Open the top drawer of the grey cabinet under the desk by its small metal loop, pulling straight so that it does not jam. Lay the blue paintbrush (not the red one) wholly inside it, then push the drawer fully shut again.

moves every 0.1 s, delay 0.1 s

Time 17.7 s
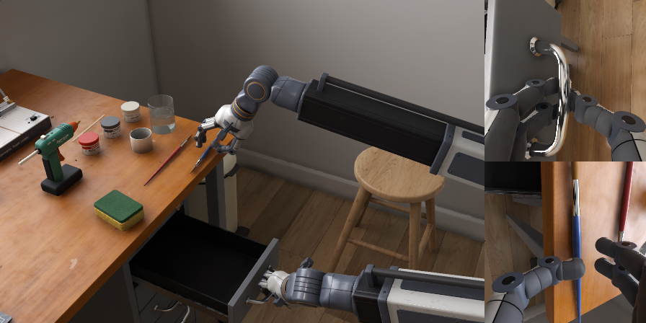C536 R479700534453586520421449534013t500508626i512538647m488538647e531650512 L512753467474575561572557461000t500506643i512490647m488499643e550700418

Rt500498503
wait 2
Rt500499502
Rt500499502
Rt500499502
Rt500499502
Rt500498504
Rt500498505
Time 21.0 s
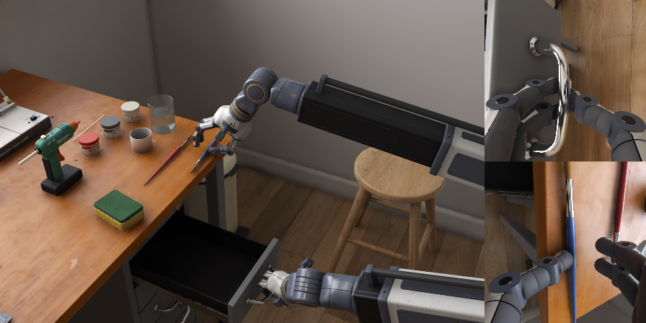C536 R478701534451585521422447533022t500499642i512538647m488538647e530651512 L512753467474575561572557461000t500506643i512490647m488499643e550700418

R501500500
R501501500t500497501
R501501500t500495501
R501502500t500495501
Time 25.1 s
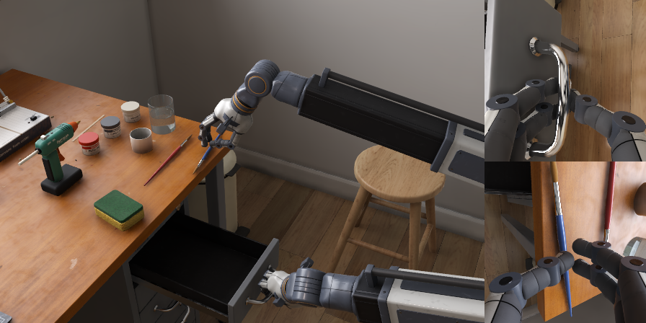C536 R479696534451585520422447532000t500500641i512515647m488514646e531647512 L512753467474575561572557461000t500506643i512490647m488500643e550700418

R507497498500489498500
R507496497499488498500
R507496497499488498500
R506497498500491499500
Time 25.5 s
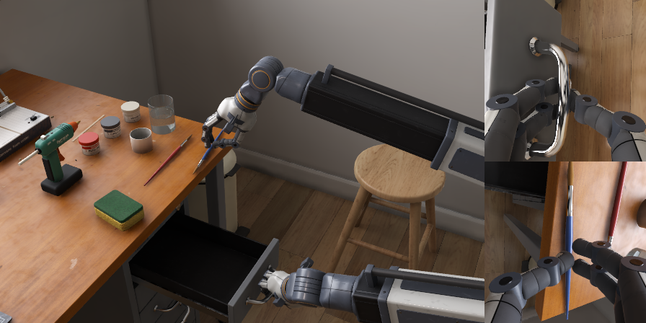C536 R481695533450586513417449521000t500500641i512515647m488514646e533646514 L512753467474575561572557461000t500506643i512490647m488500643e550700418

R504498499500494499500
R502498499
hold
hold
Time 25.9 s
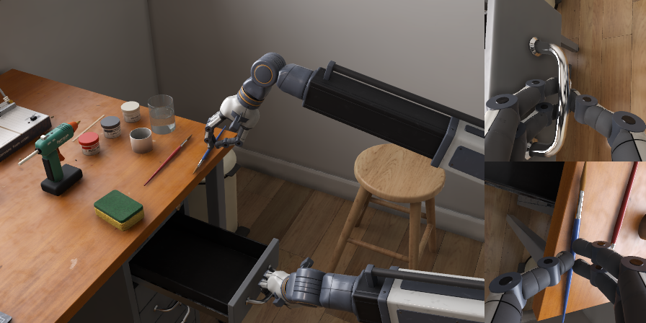C536 R482695532451587508414450513000t500500641i512515647m488514646e534645517 L512753467474575561572557461000t500506643i512490647m488500643e550700418

Rt500496502i500502501m500503501
Rt500479509i500517505m500517505
Rt500457511i500538505m500536505
Rt500441505i500545500m500550500
Rt500447496i500541495m500539496
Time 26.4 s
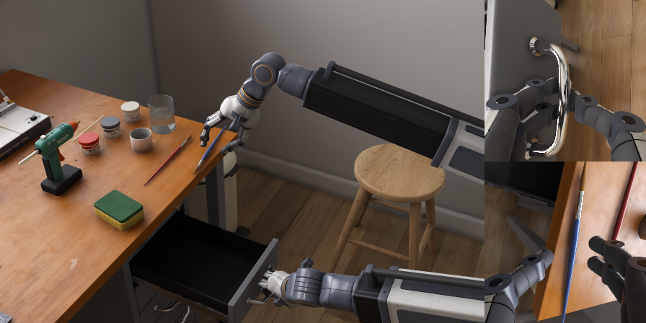C536 R482695532451587508414450513054t500469652i512541653m488539652e534645517 L512753467474575561572557461000t500506643i512490647m488500643e550700418

Ri500526494m500526494
Rt500484494
hold
Rt500497499 Lt500478485m500515490
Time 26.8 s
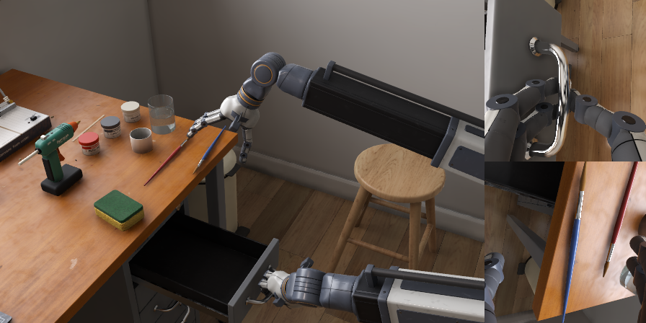C536 R482695532451587508414450513126t500427646i512573647m488573647e534645517 L512753467474575561572557461000t500506643i512490647m488500643e550700418

Rt500499500m500501500
Rt500504501i500496500m500496500
Rt500513500i500488500m500487500
R501499500t500512500i500488500
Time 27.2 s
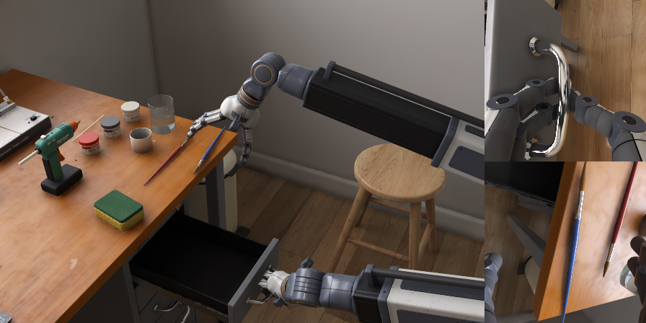C536 R482695532451587508414450513126t500428646i512571647m488571647e534645517 L512753467474575561572557461000t500506643i512490647m488500643e550700418

R501501500t500510500i500489500m500489500
R500503500t500507500i500489500m500489500
R500504500t500505500i500488500m500488500
R500506501t500505500i500489500m500489500
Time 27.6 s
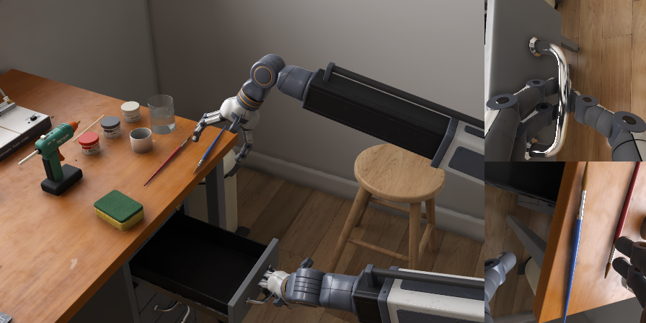C536 R482696532451587508414450513097t500441646i512555647m488555647e534646517 L512753467474575561572557461000t500506643i512490647m488500643e550700418

R499507501t500506500i500496500m500495500
R499507501t500508500i500495500m500496500
R500506500t500509500i500497500
R500505500t500499500i500497500m500497500
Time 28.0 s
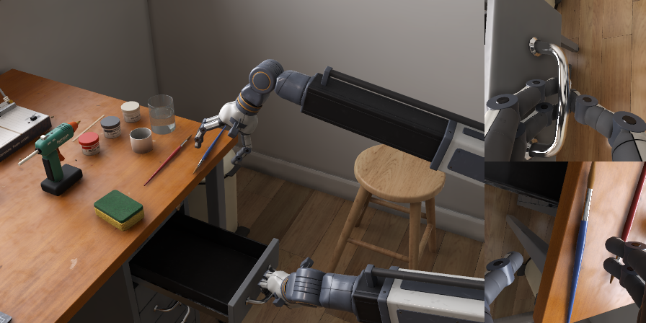C536 R481700533451587508414450513081t500449646i512547647m488547647e534649517 L512753467474575561572557461000t500506643i512490647m488500643e550700418

R500503500t500499499m500499500
R500502500t500503499
R501502500t500504500i500498500m500497500
R501502500i500499500m500499500
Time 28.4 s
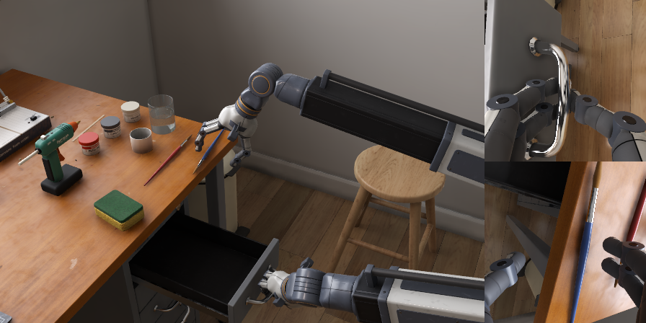C536 R481702533451587508414450513077t500452645i512545647m488545647e533651517 L512753467474575561572557461000t500506643i512490647m488500643e550700418

R501502500t500503500i500498500m500498500
R501502500t500501500i500501500m500501500
R501502500i500501500
R501502499
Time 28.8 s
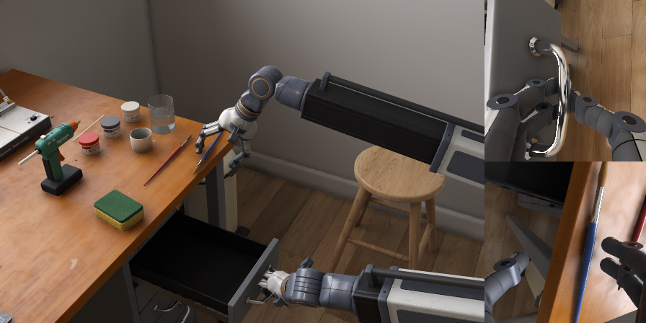C536 R481704533451587508414450513073t500454646i512544647m488544647e533653517 L512753467474575561572557461000t500506643i512490647m488500643e550700418

R501501499
R501500499
R501499500
hold
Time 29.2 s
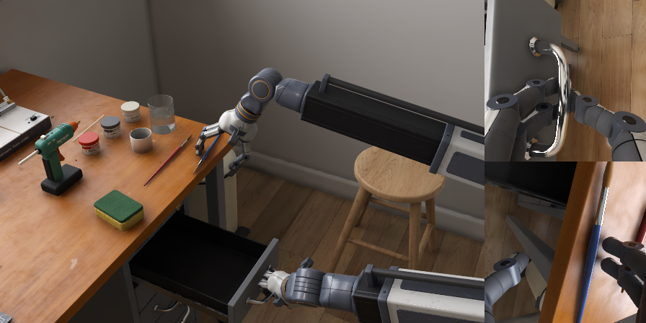C536 R481705533451587508414450513074t500454646i512545647m488545647e533654517 L512753467474575561572557461000t500506643i512490647m488500643e550700418

hold
R502498500
R504499499
R505499499
R504498499
R504498499
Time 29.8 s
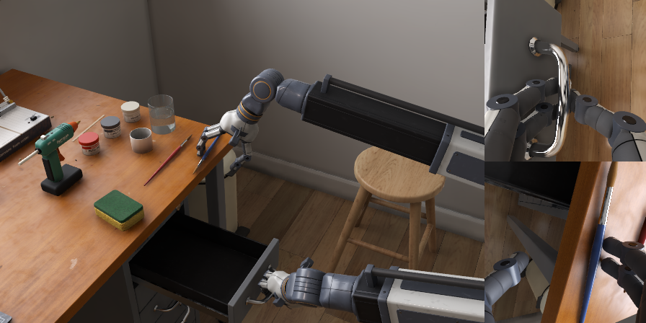C536 R482705533451587508414450513074t500454646i512545647m488545647e534654517 L512753467474575561572557461000t500506643i512490647m488500643e550700418

R504498498
R504498499
R504498499
R504498499
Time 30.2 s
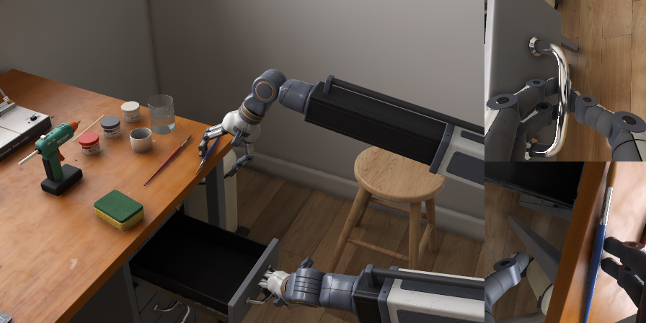C536 R483705532451587508414450513074t500454646i512545647m488545647e535654517 L512753467474575561572557461000t500506643i512490647m488500643e550700418

R503498499
R503498499
hold
hold
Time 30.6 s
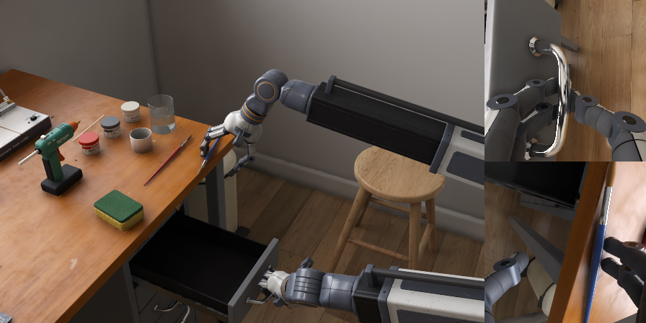C536 R484705532451587508414450513074t500454646i512545647m488545647e537654516 L512753467474575561572557461000t500506643i512490647m488500643e550700418

R502498500
hold
hold
R501498499
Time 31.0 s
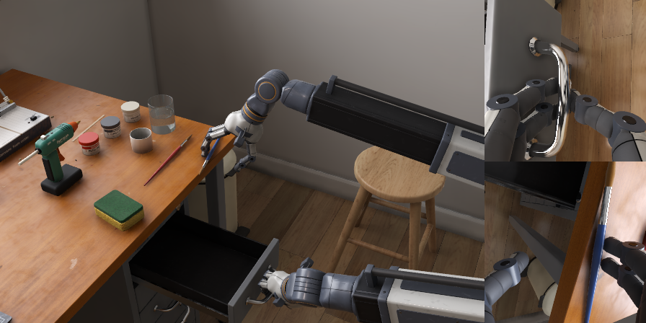C536 R484705532451587508414450513074t500454646i512545647m488545647e537654516 L512753467474575561572557461000t500506643i512490647m488500643e550700418

hold
hold
hold
R502498500
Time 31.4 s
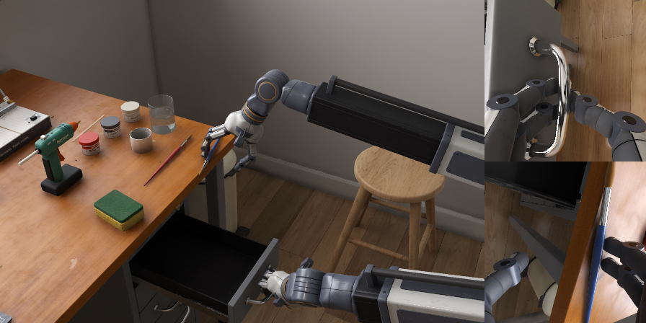C536 R484705532451587508414450513074t500454646i512545647m488545647e537654516 L512753467474575561572557461000t500506643i512490647m488500643e550700418

hold
R503498499
R503498499
R503498499
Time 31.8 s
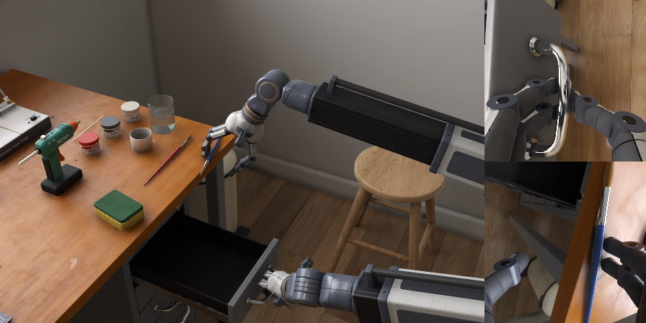C536 R485705532451587508414450513074t500454646i512545647m488545647e537654516 L512753467474575561572557461000t500506643i512491647m488500643e550700418

R503498499
R503498499
hold
R502498500
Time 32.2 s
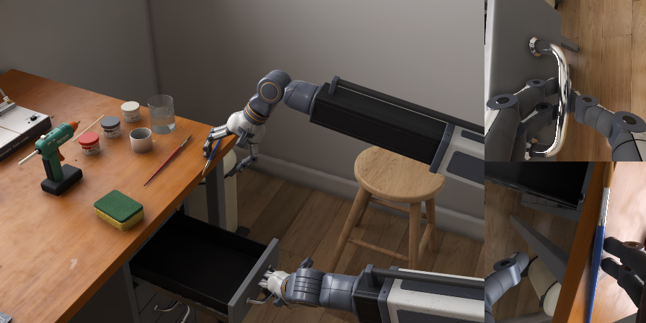C536 R486705531451587508414450513074t500454646i512545647m488545647e538654516 L512753467474575561572557461000t500506643i512491647m488500643e550700418

hold
hold
hold
R502498499
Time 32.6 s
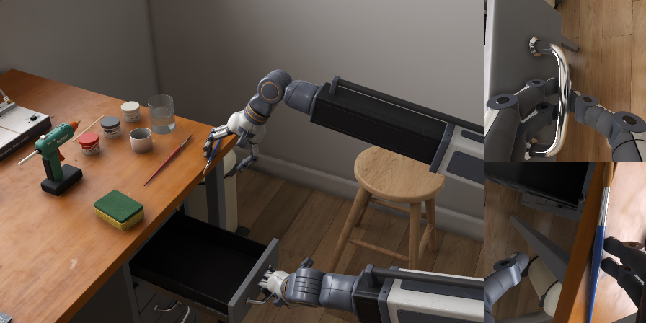C536 R486705531451587508414450513074t500454646i512545647m488545647e538654516 L512753467474575561572557461000t500506643i512491647m488500643e550700418

hold
hold
hold
hold
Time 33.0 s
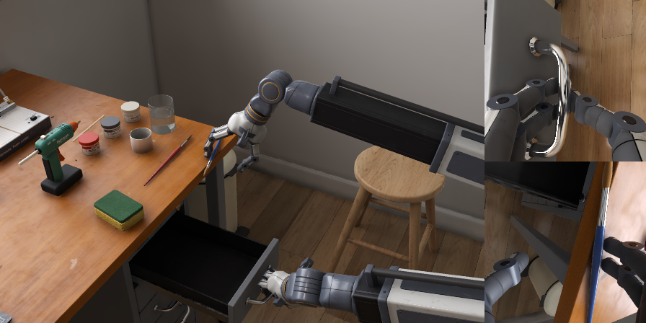C536 R486705531451587508414450513074t500454646i512545647m488545647e539654515 L512753467474575561572557461000t500506643i512491647m488500643e550700418

hold
hold
hold
hold
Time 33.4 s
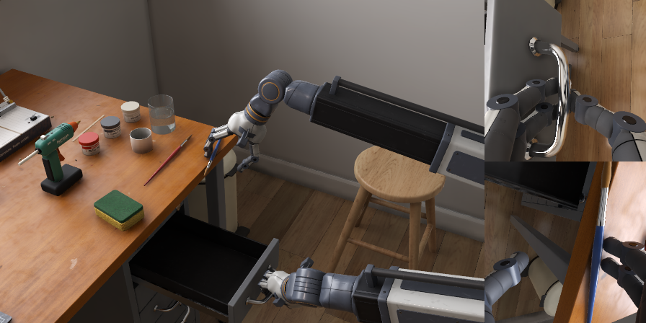C536 R486705531451587508414450513074t500454646i512545647m488545647e539654516 L512753467474575561572557461000t500506643i512491647m488500643e550700418

hold
R496496500
R490495498500501501500
R485495494499503501500
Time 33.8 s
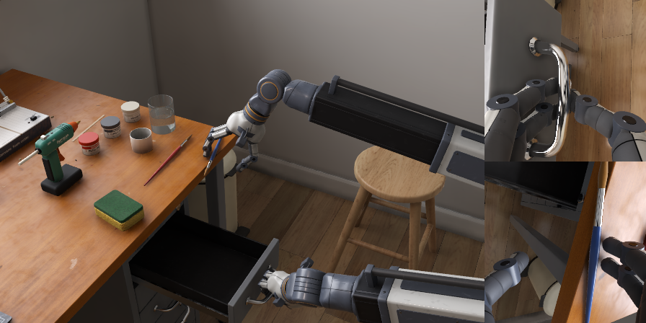C536 R485705531451587508414450514074t500454646i512545647m488545647e538654516 L512753467474575561572557461000t500506643i512491647m488500643e550700418

R484495490499504502500
R485496490499504502500
R488496492499503501500
R493497495
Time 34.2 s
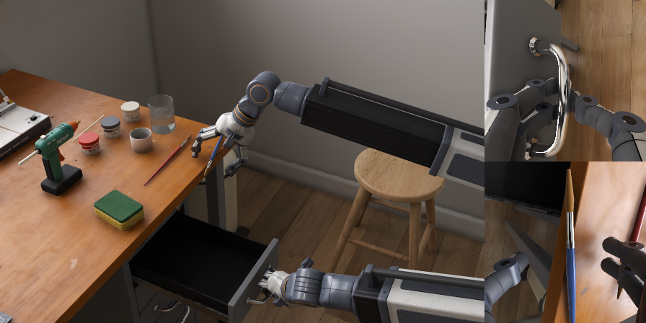C536 R478704528450586509416449519074t500454646i512545647m488545647e532653513 L512753467474575561572557461000t500506643i512491647m488500643e550700418

hold
R501498500500500501500
hold
hold
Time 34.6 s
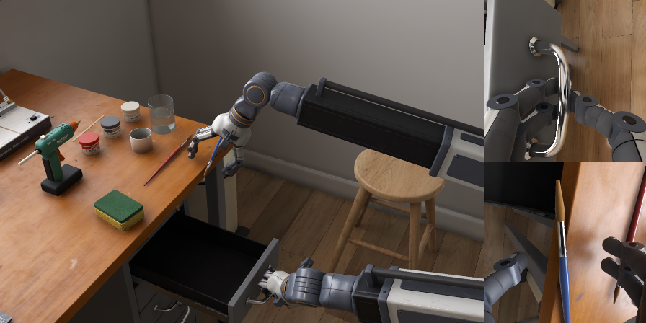C536 R477703527449586509417448520074t500454646i512545647m488545647e530653512 L512753467474575561572557461000t500506643i512491647m488500643e550700418

Rt500504497i500496496m500496496
R502499500t500505495i500495495m500495494
Rt500505493i500495493m500495493
Rt500504493i500496493m500496493
Rt500504494i500496493m500496493
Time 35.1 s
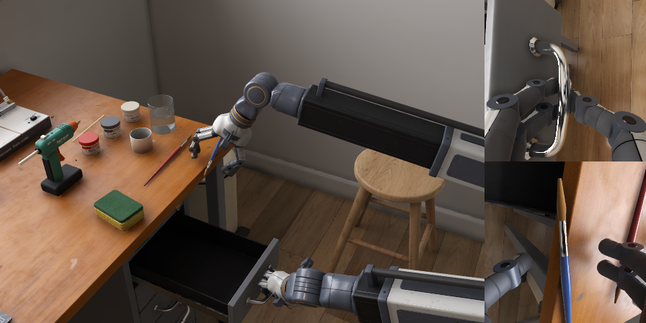C536 R477704527449586509417448520063t500459641i512539642m488539641e531653512 L512753467474575561572557461000t500506643i512491647m488500643e550700418

Ri500496493m500496493
Rt500502497i500495494m500496494
Rt500501498i500495496m500495497
Rt500502497i500495498m500495498
